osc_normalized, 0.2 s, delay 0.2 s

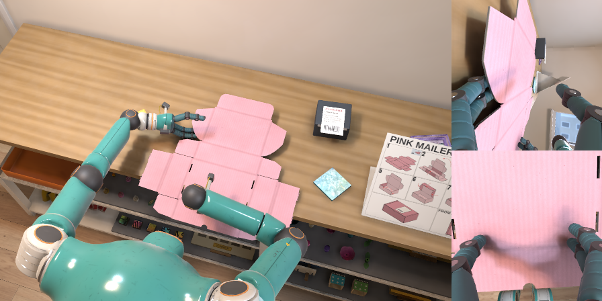R 434 -33 16, 41 -3 -91, -2 -100 2, 119, tips 0 -69 145, 12 67 147, -12 67 146. L 677 91 73, 33 -91 -25, -1 -27 96, 86, tips 0 52 146, 12 -51 147, -12 -51 147. Base. Camera -222 -340 1459, 50 19 -84, 29 -96 -4

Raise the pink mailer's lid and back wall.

[0.149, -0.075, 0.046, -0.002, -0.013, 0.001, -0.88, 0.000, 0.000, 0.000, 0.000, 0.000, 0.000, 0.000, 0.000, 0.000, 0.000, 0.000, 0.000, 0.000, 0.000, 0.000, -0.36, 0.000, 0.000, 0.000, 0.000, 0.000, 0.000, 0.000, 0.000, 0.000, 0.000, 0.000, 0.000]
